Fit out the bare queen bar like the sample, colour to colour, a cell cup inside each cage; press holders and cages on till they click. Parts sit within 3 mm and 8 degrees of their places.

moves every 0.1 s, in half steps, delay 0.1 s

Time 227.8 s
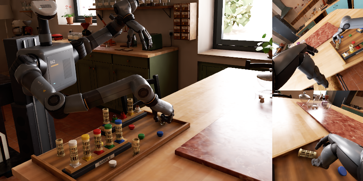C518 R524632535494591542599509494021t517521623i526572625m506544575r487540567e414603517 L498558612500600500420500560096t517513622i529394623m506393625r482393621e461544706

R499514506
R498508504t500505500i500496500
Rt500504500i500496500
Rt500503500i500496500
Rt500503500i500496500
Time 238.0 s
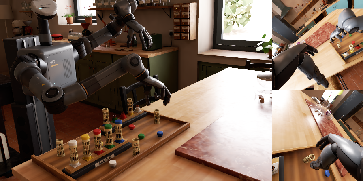C518 R517613544500600500600500505052t517515624i527584625m506583625r487540567e413595512 L498558612500600500420500560096t517513622i529394623m506393625r482393621e461544706

Rt500502500i499489500m500490500
Rt500501500i500495500m500495500
Ri500499500m500499500
Rt501510498i500496499m500496499r500501498
Rt500501500i500498500m500499500r500501500
Rt500509498i499494499m500495499r500500499
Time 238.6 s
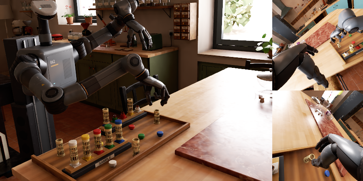C518 R517613544500600500600500505034t517522624i526573625m506572624r487540566e413595512 L498558612500600500420500560096t517513622i529394623m506393625r482393621e461544706

Rt499497501i500501501m500501501r500500501
Ri500501500
Rr500500501
Rm500501500
R500504500
R500520500
R498536499
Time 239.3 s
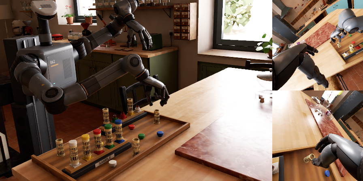C518 R517615544500600500600500505032t516523624i526571624m506571625r487540567e413596512 L498558612500600500420500560096t517513622i529394623m506393625r482393621e461544706

R498540499
R500536500t500504500i500498500m500497500
R500526500t500507500i500496500m500495500
R500514500m500495500
Rt500505500i500496500m500495500
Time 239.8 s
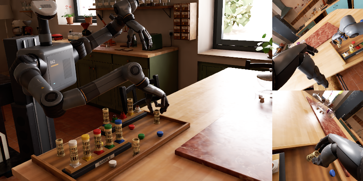C518 R517622544501600500600499505025t516527624i526569624m506568625r487540567e411599512 L498558612500600500420500560096t517513622i529394623m506393625r482393621e461544706

Rt500505500i500496500m500495500
Rt500501500i500498500m500495500
Rt501503499i500499500m500499499
Rt501507498i500498500m500498499r500500499
Rt501508498r500500497
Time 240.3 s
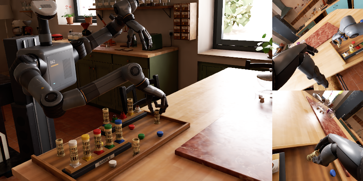C518 R517623544501600500600499505019t517529624i525567625m506564625r487540567e411600512 L498558612500600500420500560096t517513622i529394623m506393625r482393621e461544706

R496496503i500497499m500497499
R488482512502500501500r500500497
R476466522r500500497
R464450534r500500497e493488488
R453442544503500499500e493486486
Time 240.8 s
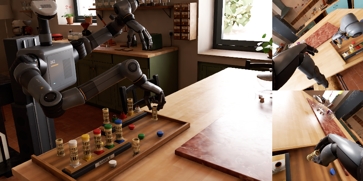C518 R514618547500600501600500505019t517530624i525567625m506564625r487540562e411599511 L499558612500600500420500560096t517513622i529394623m506393625r482393621e461544706

R447440550r500501498
R445446551t500507498i500496499m500496498r500501498
R444456553502500501500t500508498r500501498
R447470550r500501498
R463494536502500501500t501509498i500496499m500496499r500501498
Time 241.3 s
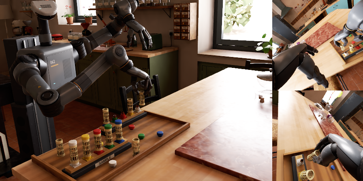C518 R498604562501600502600499505018t516530624i525566624m506564624r487542559e409597509 L498558612500600500420500560096t517513622i529394623m506393625r482393621e461544706

R479514521503500499500r500501498
R491516509t501507498
R497506501502500501500t501506499m500497499r500500501
R500500500
Ri500497500
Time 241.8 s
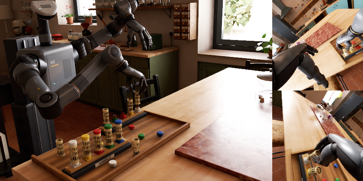C518 R495606565502600504600498505018t516530624i525566624m506564625r486543558e408599509 L498558612500600500420500560096t517513622i529394623m506393625r482393621e461544706

R499500502
R499510502496498500500
R497520501493498501500
R497520501496500500500
R500516500
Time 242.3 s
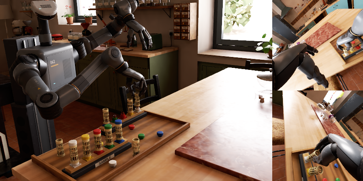C518 R495609565501600501600499505018t516530624i525567625m506564625r487543558e407600509 L498558612500600500420500560096t517513622i529394623m506393625r482393621e461544706

R500512500
R500510500
R500510500
R500512500t501507498i500496499
R500512500t501508498m500497499
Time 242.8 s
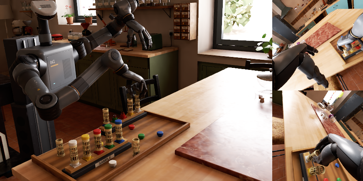C518 R495611565502600501600498505018t516530624i525566625m506564624r487543558e407601509 L498558612500600500420500560096t517513622i529394623m506393625r482393621e461544706

Rt501509498m500496499r500500499
Ri500496499
hold
Rr500500499
R499504502
R499498502
R502494501
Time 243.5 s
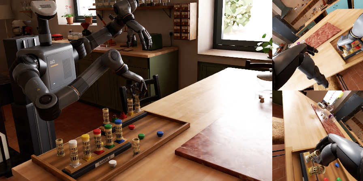C518 R494611565502600501600498505018t516531624i525566625m506564625r486542557e407601509 L498558612500600500420500560096t517513622i529394623m506393625r482393621e461544706

R502490501
hold
hold
hold
hold
R500500500497500501500
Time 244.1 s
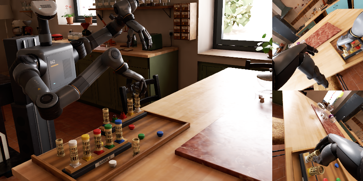C518 R495609565501600501600499505018t516531624i525566625m506564625r486542557e407600509 L498558612500600500420500560096t517513622i529394623m506393625r482393621e461544706

hold
R500502500497500501500
R500508500
R500508500
R500508500
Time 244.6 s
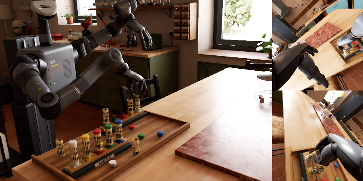C518 R495610565500600499600500505018t516531624i525566625m506564625r486542557e408600509 L498558612500600500420500560096t517513622i529394623m506393625r482393621e461544706

R500510500
R500510500
R498506499
hold
hold
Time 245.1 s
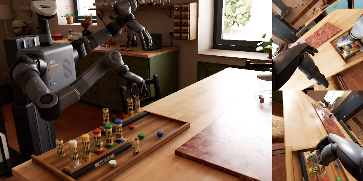C518 R495612565501600499600499505018t516531624i525566625m506564625r486542557e407601509 L498558612500600500420500560096t517513622i529394623m506393625r482393621e461544706

hold
Rt501504499i500498499m500498499
R500502500500498500500t500499500i500499500m500499500
Ri500501500m500501500
Rt500499500i500502500m500502500
Rt500498500i500503500m500503500
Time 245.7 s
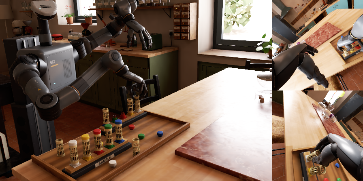C518 R495612565501600499600499506020t516529624i525567625m506565625r486542557e407601509 L498558612500600500420500560096t517513622i529394623m506393625r482393621e461544706

R500498500t500497500i500503500m500503500
R500482500
R500466500500502500500t501505500i500496500m500496500r500498510
R502470501502502501500t501507500i499495500m500495500
R504486502i499494500m500494500
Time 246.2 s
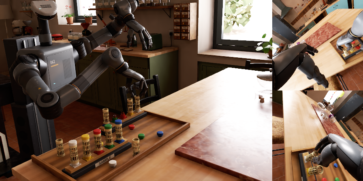C518 R495608565501600499600499505021t516529624i525568625m506566625r487541562e408599509 L498558612500600500420500560096t517513622i529394623m506393625r482393621e461544706

R502494501502500501500t500506500i499494500m500494500
Ri499494500m500494500
R500502500i499494500
R500506500t500504499i500498499m500498499
R498510499t500501500i500497500m500499500
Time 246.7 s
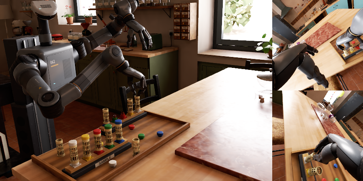C518 R495607565500600500600500505006t517536624i525559625m506558625r487541567e409599510 L498558612500600500420500560096t517513622i529394623m506393625r482393621e461544706

R499514497
R497522496t500499500
R495532496
R495540496
R496546494
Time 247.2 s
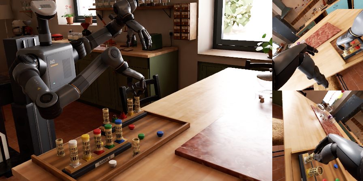C518 R495608565503600501600497505003t517536624i524557625m506556624r487541567e408600509 L498558612501600500420501560096t517513622i529394623m506393625r482393621e461544706

R496546494
Ri500501500m500502501
hold
hold
R497530496m500503501
R501516498t501497499i500504501m500506501
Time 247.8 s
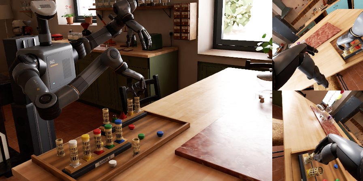C518 R495608565504600501600496505003t517536624i524557624m506556624r487541567e407601509 L498558612501600500420501560096t517513622i529394623m506393625r482393621e461544706

R503506499t500491500i501511501m500513501
R503496499t500489500i501514501m500516501
R502494501i501514500m500515500
Rt500496500i501506500m500505500
R501500503i500499500m500497500
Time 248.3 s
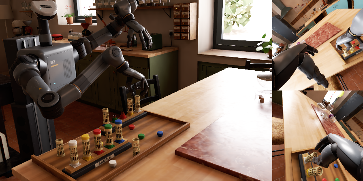C518 R495608565500600500600500505030t517526624i526571625m506573625r487541567e409599510 L498558612500600500420500560096t517513622i529394623m506393625r482393621e461545706

R501502503i500496500
R500504500m500496500
R500506500
R500512500
R500516500t500502500i500497500m500497500
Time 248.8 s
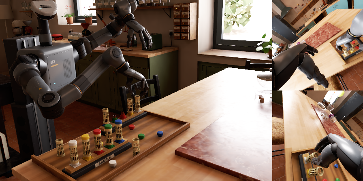C518 R496609565500600500600500505026t517525624i525568625m506568625r487541567e409600510 L498558612500600500420500560096t517513622i529394623m506393625r482393621e461544706

R498516499t500504500i500495500m500495500
R498514499t500504500m500495500
R498510499t500504500i500495500m500495500
Rt500501500i500499500m500499500
Rt500502499m500499499r500500499
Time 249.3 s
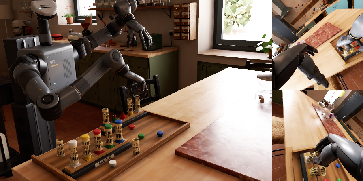C518 R495612565500600500600500505019t517528624i525564625m506563625r487541567e408601510 L498558612500600500420500560096t517513622i529394623m506393625r482393621e461544706

R501502498r500500498
R501496498r500500497
R500492500
R500492500
hold
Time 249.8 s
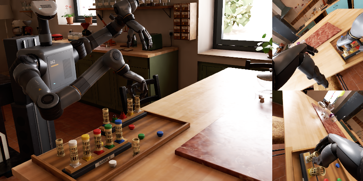C518 R495611565500600500600500505020t517527623i525564625m506564624r487541564e408601510 L499558612500600500420500560096t517513622i529394623m506393625r482393621e461544706

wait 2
Rt500501500m500499500
R500498500500498500500t500499500m500499500
Ri500501500m500501500
Rt500498500i500502500m500502500
Rt500498500i500503500m500503500
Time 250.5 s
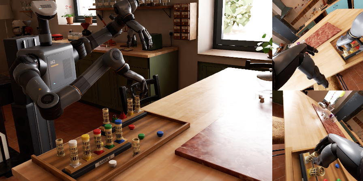C518 R495610565500600500600500506022t517526623i525565625m506565625r487540564e408600510 L498558612500600500420500560096t517513622i529394623m506393625r482393621e461544706

R499498497t500497500i500504500m500504500
R499480488500502500500t500497500i501506500m500506500r500500501
R499462473500506500500r500500502
R500458445500506500500e486476478
R497468417500506500500r500500502e471478468
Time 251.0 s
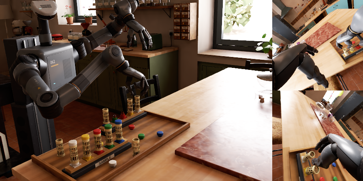C518 R495605561500600500600500504032t517523623i526572625m506571625r487540565e408599509 L498558612500600500420500560096t517513622i529394623m506393625r482393621e461544706

R495480403500506500500
R496490401500504500500
R499498400500504500500i500499500
R499502400500504500500
R498506402500504500500
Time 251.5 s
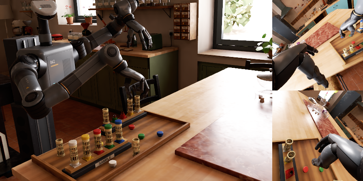C518 R495602535500600500600500499033t517522623i526572625m506571625r487540566e398595501 L498558612500600500420500560096t517513622i529394623m506393625r482393621e461544706

R496508401500506500500
R497510399500506500500
R496514401500504500500
R498514402498504499500
R497516403498506499500
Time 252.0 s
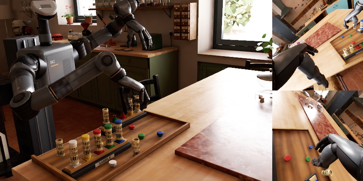C518 R494604507500600501600500495032t517522623i526571625m506571625r487540566e389594496 L498558612500600500420500560096t517513622i529394623m506393625r482393621e461544706

R497518403500506500500
R497522403500506500500
R496524410
R497524421498504499500
R500522440498506499500
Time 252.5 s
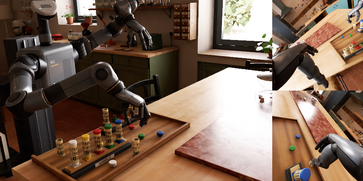C518 R493610482500600501600500491032t517522623i526571625m506571625r487540566e386593495 L498558612500600500420500560096t517513622i529394623m506393625r482393621e461544706

R499518460
R500510482500502500500
R500504496
hold
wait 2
R499518502
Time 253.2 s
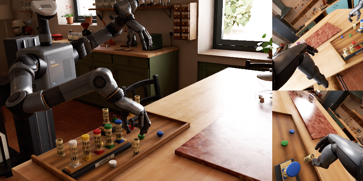C518 R493613474500600500599500488032t517522623i526571625m506571625r487540566e386593495 L498558612500600500420500560096t517513622i529394623m506393625r482393621e461544706

R499536502
R499542502
R500536500t500503500i500496500m500497500
R500524500t500505500i499494500m500495500
R500512500m500495500
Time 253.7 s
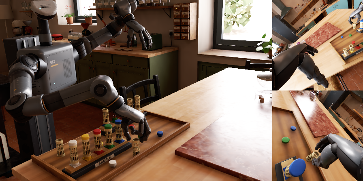C518 R493621474500600501599500488031t517523623i526570625m506571625r487540566e385596496 L498558612500600500420500560096t517513622i529394623m506393625r482393621e461544706

R498506499t500504500i499494500m500495500
Rt500504500i499494500m500495500
Ri499494500m500495500
Rt500499500i500499499m500495500
Rt501503499i500496499m500499499
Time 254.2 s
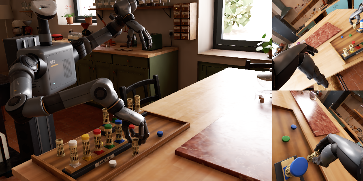C518 R493623474500600500599500488019t516527624i525563626m506563625r487540566e384597496 L498558612500600500420500560096t517513622i529394623m506393625r482393621e461544706

Rt501508498i500495498m500499498r500500498
R499496502i500496499m500500499r500500497
R500474504m500499500
R498448510m500498500r500500497e502476492
R494428526t501506499i500495499r500500497
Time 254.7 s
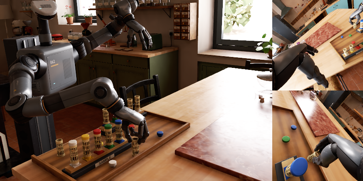C518 R493621475500600501599500488019t516528623i525562625m506563624r487540564e385596496 L498558612500600500420500560096t517513622i529394623m506393625r482393621e461544706

R491420547
R486430566r500500497
R484442581503500499500t501508499m500497499r500501498
R482460589t501509498r500501498
R481472595i500495498r500501498
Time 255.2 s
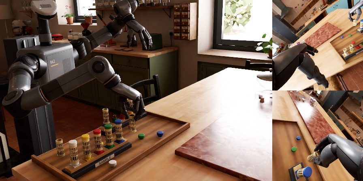C518 R490603489501600501599499488018t517527624i525562625m506563625r487541560e383591494 L498558612500600500420500560096t517513622i529394623m506393625r482393621e461544706

R480484599r500501498
R480492599502500501500i500494498r500501498
R481500600
R481504600
R480510599503500499500
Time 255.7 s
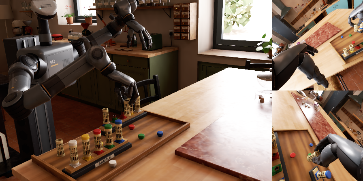C518 R484599518501600501599499487018t517528624i525562625m506563625r486542557e384594495 L498558612500600500420500560096t517513622i529394623m506393625r482393621e461544706

R481514597
R481518591
R484520581
R489524561
R493522539
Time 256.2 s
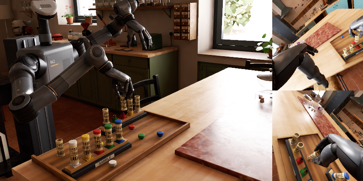C518 R479603542502600502599498487018t517528624i525562625m506563625r486542557e388598498 L498558612500600500420500560096t517513622i529394623m506393625r482393621e461544706

R496514518503498499500
R497504505
R498500499502500501500
hold
hold
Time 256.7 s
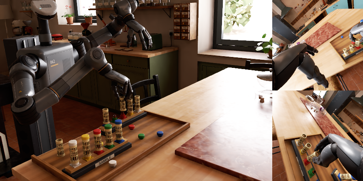C518 R479606546502600504599499488018t517528624i525562625m506563625r486542557e388600498 L498558612500600500420500560096t517513622i529394623m506393625r482393621e461544706

R497500501495500502500
R496502500492500503500
hold
hold
hold
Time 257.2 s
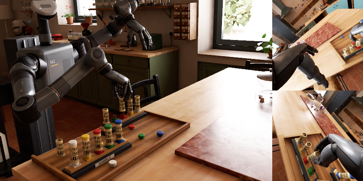C518 R478606546500600500599500488018t517528624i525562625m506563625r486542557e389599498 L498558612500600500420500560096t517513622i529394623m506393625r482393621e461544706

R500510500497500501500
R499518502
R499518502
R500514500
R500512500
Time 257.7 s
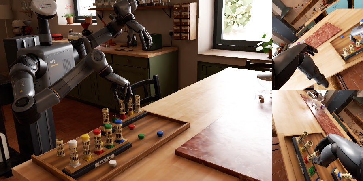C518 R478609546500600499599500488018t517528624i525562625m506563625r486542557e388600499 L498558612500600500420500560096t517513622i529394623m506393625r482393621e461544706

R500510500
R500508500
R500508500
R498506499
hold
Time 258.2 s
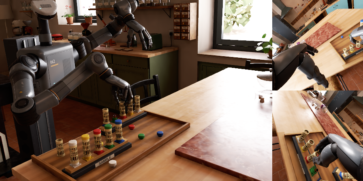C518 R478612546500600499599500488018t517528623i525562625m506563625r486542557e387601499 L498558612500600500420500560096t517513622i529394623m506393625r482393621e461544706

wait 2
Rt500504499i500497499m500498499
R500502500500498500500t500499500i500499500m500499500
Ri500501500m500501500
Rt500499500i500502500m500502500
Rt500498500i500503500m500503500
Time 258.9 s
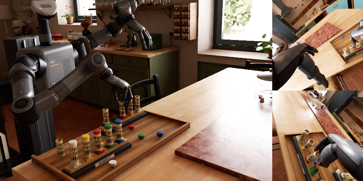C518 R478612546500600499599500489020t516526624i525563625m506563625r486542557e387601499 L498558612500600500420500560096t517513622i529394623m506393625r482393621e461544706

R500498500m500503500
R500482500i500502500e506486496
R500468500500502500500t500504500i500496500m500497500r500498510
R498472499t500506500i499494500m500495500
R498486499503500499500t500506500m500495500
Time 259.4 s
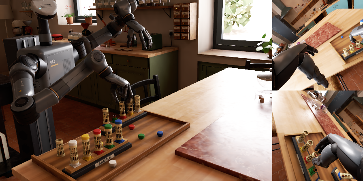C518 R478609546500600499599500488024t516525624i525565625m506566625r487542559e388599498 L498558612500600500420500560096t517513622i529394623m506393625r482393621e461544706

R498494499503500499500t500505500i499494500m500495500
Rt500505500m500495500
R500502500t500505500
R500504500t500501499i500499499m500499499
R500510500t501505499i500498499m500497499r500500499
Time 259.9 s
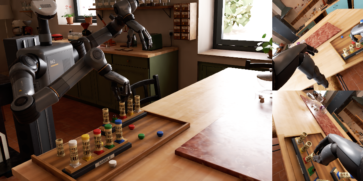C518 R478607546500600500599500488007t516534624i524557625m506558625r487541567e388598498 L498558612500600500420500560096t517513622i529394623m506393625r482393621e461544706

R498516499t500502500i500501500m500499500r500499500
R497522496m500500501
R495532496r500500501
R495538496
R496544494i500504501m500502501
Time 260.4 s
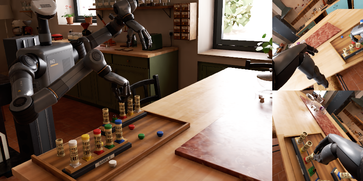C518 R478608546503600500599497488002t517536624i524555624m506556624r487540567e387599498 L498558612500600500420501560096t517513622i529394623m506393625r482393621e461544706

R496542494
Ri500505502
Rm500503502
hold
R496540494t501500500
R498528495i500505502m500503502
R499516497t501497500i501510502m500507502
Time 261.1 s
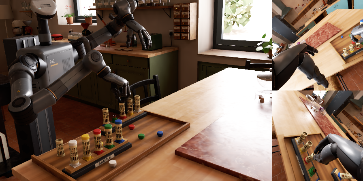C518 R477608546504600500599496488003t517537623i524555624m506556624r487540567e386600498 L498558612501600500420501560096t517513622i529394623m506393625r482393621e461544706

R503504499t500491500i501516502m500514502
R503496499t500489500i502519501m500516501
R504494502i502517501m500514501
Ri500502500m500506500
R501500503i499494499m500497499
